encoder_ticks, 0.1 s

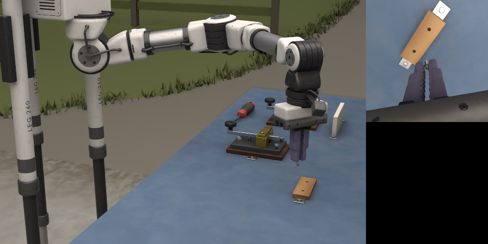R joints -31 99 93 73 81 89 -6, 855 -60 927, 1 0 -100, -58 -81 -1, 8. Torso joints 611. Base. Camera 1183 -1184 1375, -46 83 -31, 87 49 0
1694,3179,3112,2884,2964,3062,1976,8,611,0,0,2048

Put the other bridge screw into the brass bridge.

1618,3204,3100,2960,2938,3067,1674,0,610,0,0,2048
